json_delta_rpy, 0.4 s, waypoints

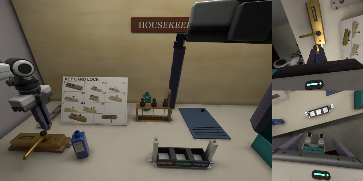R 374 -11 392, 0 0 -100, 0 -100 0, 128. L 331 561 157, 0 0 -100, 95 33 0, 11. Base. Camera 153 40 523, 80 38 -45, 43 -90 0

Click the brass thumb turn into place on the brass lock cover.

{"right": {"position": {"x": -0.1, "y": -0.2, "z": 0.1}}, "left": {"position": {"x": 13.9, "y": 8.6, "z": -60.2}, "rotation": {"roll": 0.3, "pitch": -0.5, "yaw": 3.8}, "grip": 0.00}, "base": {"forward": 0.2, "left": -0.1, "turn_left": 0.0}}
